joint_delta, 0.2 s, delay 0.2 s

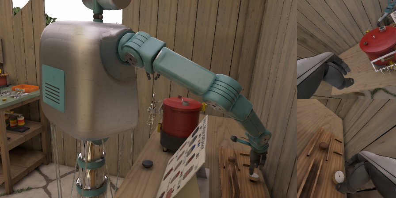R joints 39 68 -73 63 106 -17 -23, 444 -554 869, 0 0 -100, 100 0 0, 57, tips 15 11 124, 21 83 125, 4 83 125. L joints 52 27 -39 114 49 -91 18, 472 97 1144, 2 -2 -100, -79 62 -3, 21, tips 15 -29 125, 21 -64 125, 4 -65 125. Torso joints 439. Base. Camera -530 -832 1401, 70 66 -27, 70 -71 6

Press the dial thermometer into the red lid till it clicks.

R465449538434536506432499t500501500i500499500m500499500 L500500500500500500500501t500500500i500500500m500500500 B500500500
